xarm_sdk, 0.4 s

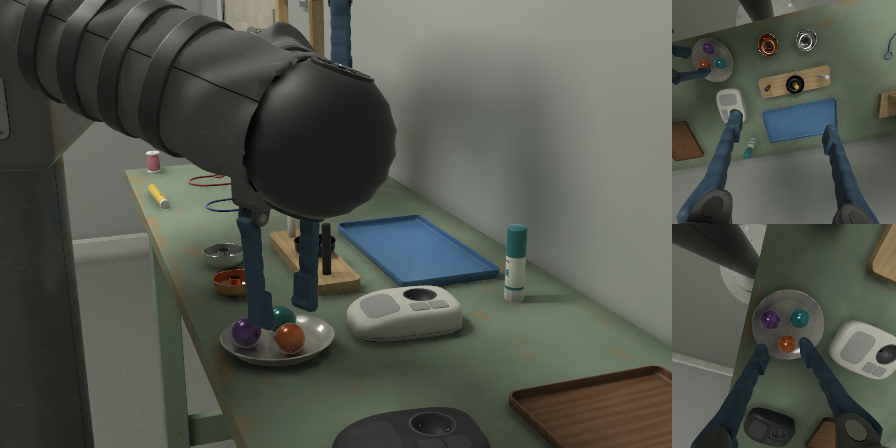R 316 -98 62, 0 0 -100, 74 67 0, 48. L 405 158 261, 0 0 -100, 12 99 0, 124. Camera 303 -968 421, 8 95 -30, 100 -8 -1
right.set_servo_cartesian([315.5, -97.9, 62.0, -180.0, -0.3, 132.4])
right.set_gripper_position(332)
left.set_servo_cartesian([404.5, 158.2, 261.3, -180.0, 0.0, 172.9])
left.set_gripper_position(850)

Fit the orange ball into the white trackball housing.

right.set_servo_cartesian([318.1, -99.5, 60.1, -179.8, 0.1, 129.2])
